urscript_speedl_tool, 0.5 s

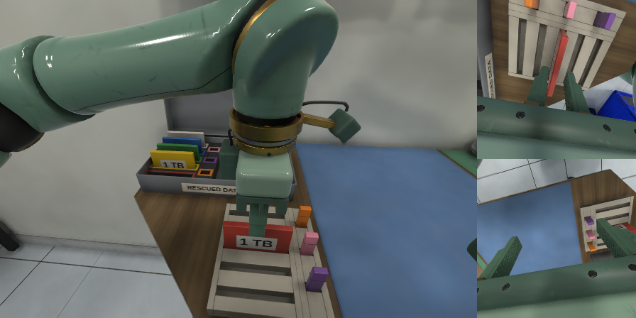R 179 83 42, 0 100 0, -100 0 10, 110. L 26 220 180, 0 100 0, -9 0 -100, 24. Base. Head 6 34. Camera 314, 0 56 83, 100 0 0

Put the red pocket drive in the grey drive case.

speedl(in_tool([0.000, 0.000, 0.000, 0.00, 0.00, 0.00]), a=5) # right
rq_move(0) # right
speedl(in_tool([0.001, 0.000, 0.040, 0.00, 0.00, 0.00]), a=5) # left
rq_move(200) # left
set_base([0.000, 0.000, 0.000])
set_head([0.00, 0.00])
